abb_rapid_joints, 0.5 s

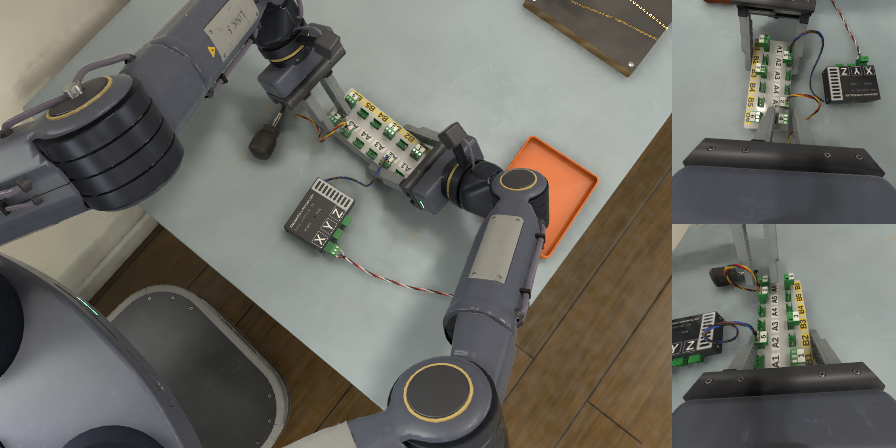R joints 20 81 28 48 5 63 72, 628 -72 18, -4 80 -59, 100 5 0, 70. L joints -33 85 -67 70 -88 -79 -125, 597 23 51, 3 -60 -80, -100 -5 0, 25. Torso joints 541. Camera 339 -221 863, 17 16 -97, 69 -72 0
T_ROB_R: MoveAbsJ [19.8,80.7,27.5,47.9,5.4,63.2,72.1], vmax, fine, tool0;
T_ROB_R: g_MoveTo 69.7;
T_ROB_L: MoveAbsJ [-32.9,84.7,-66.9,69.7,-88.3,-78.8,-124.8], vmax, fine, tool0;
T_ROB_L: g_MoveTo 24.7;
Set_torso [540.8];

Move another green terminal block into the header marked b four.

T_ROB_R: MoveAbsJ [19.8,82.0,26.9,47.2,4.9,62.4,71.6], vmax, fine, tool0;
T_ROB_R: g_MoveTo 59.7;
T_ROB_L: MoveAbsJ [-33.2,83.9,-67.2,69.8,-88.8,-79.2,-124.3], vmax, fine, tool0;
T_ROB_L: g_MoveTo 0.0;
